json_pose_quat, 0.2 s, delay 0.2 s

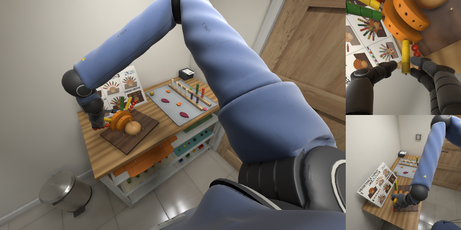R 775 47 157, 63 9 -77, -74 38 -55, 28, tips 0 -26 176, 15 24 178, -15 25 178. Base. Camera 128 -46 665, 62 -37 -69, -51 -86 0
{"arm": {"position": [0.775, 0.047, 0.157], "rotation": [0.300, -0.535, 0.776, -0.150], "gripper": 0.028, "thumb": [0.000, -0.026, 0.176], "index": [0.015, 0.024, 0.178], "middle": [-0.015, 0.025, 0.178]}, "base": [0.000, 0.000, 0.000]}

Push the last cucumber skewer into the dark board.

{"arm": {"position": [0.762, 0.029, 0.180], "rotation": [0.305, -0.524, 0.782, -0.143], "thumb": [0.000, -0.025, 0.176]}}
